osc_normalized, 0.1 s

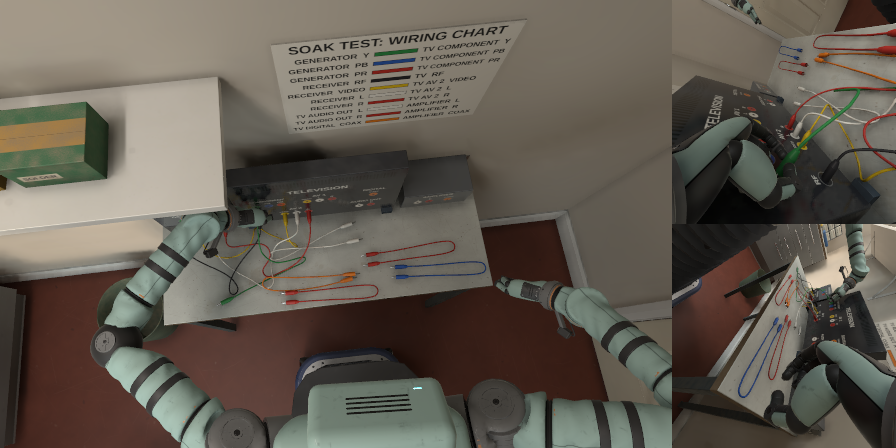R 344 -405 124, 39 -12 -91, 29 96 0, 8, tips 15 24 90, 15 54 92, 5 36 62. L 575 203 140, 37 0 -93, 1 100 0, 2, tips 15 -28 90, 16 -48 92, 6 -38 53. Base. Camera 225 44 1218, 28 -3 -96, -11 -99 0

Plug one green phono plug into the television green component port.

[0.000, 0.000, 0.000, 0.000, 0.000, 0.000, 0.79, 0.000, 0.000, 0.000, 0.000, 0.000, 0.000, 0.000, 0.000, 0.000, 0.007, -0.001, 0.005, 0.000, -0.006, -0.008, 1.00, 0.000, 0.000, 0.000, 0.000, 0.000, 0.000, 0.000, 0.000, 0.000, 0.000, 0.000, 0.000]
